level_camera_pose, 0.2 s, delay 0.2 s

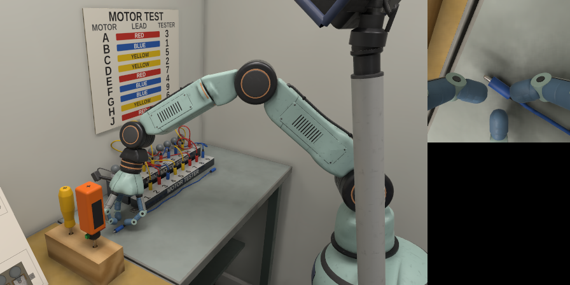R -244 563 790, -19 94 -28, 53 34 78, 24, tips 0 -20 132, 18 10 133, -17 10 133. Base. Camera 587, 1 37 93, 100 -3 0
R439641447481594472553534578024t500500500i500500500m500500500 B500500500

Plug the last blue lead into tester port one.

R438646446481594472553534578024m499500500
